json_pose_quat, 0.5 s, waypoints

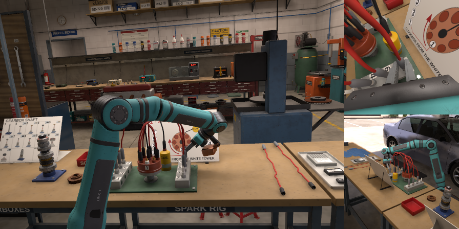R 675 -216 111, -2 73 -68, 100 2 0, 17. Base. Camera -538 -661 598, 90 38 -22, 37 -92 -7
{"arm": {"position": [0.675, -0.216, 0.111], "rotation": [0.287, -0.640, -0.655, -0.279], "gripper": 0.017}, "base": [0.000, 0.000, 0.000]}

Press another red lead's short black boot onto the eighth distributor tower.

{"arm": {"position": [0.675, -0.221, 0.117], "rotation": [0.288, -0.640, -0.655, -0.280], "gripper": 0.027}}
